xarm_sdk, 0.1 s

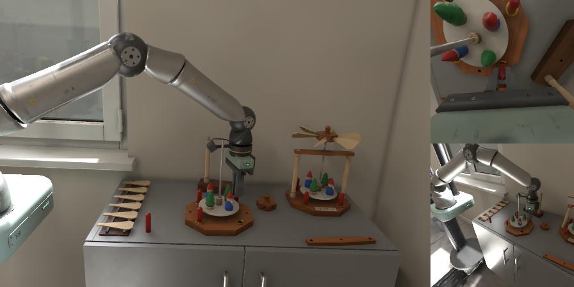R 647 255 60, 0 0 -100, -26 97 0, 13. Camera 522 -693 492, 5 96 -29, 100 -4 5
arm.set_servo_cartesian([647.5, 255.1, 59.9, -179.9, 0.0, -165.2])
arm.set_gripper_position(101)

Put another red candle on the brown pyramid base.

arm.set_servo_cartesian([647.5, 255.1, 53.9, -180.0, 0.1, -165.2])
arm.set_gripper_position(0)
